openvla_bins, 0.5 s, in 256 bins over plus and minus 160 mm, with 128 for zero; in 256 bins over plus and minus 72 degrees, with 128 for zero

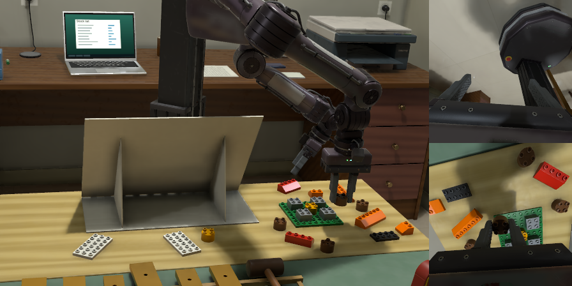R 309 132 1594, -6 94 34, -99 -1 -15, 30. L 280 80 2249, -56 78 28, -16 23 -96, 110. Base. Camera 1472, 6 -94 -34

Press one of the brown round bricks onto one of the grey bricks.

113 135 156 129 118 125 0 128 128 128 128 128 128 255 128 128 128
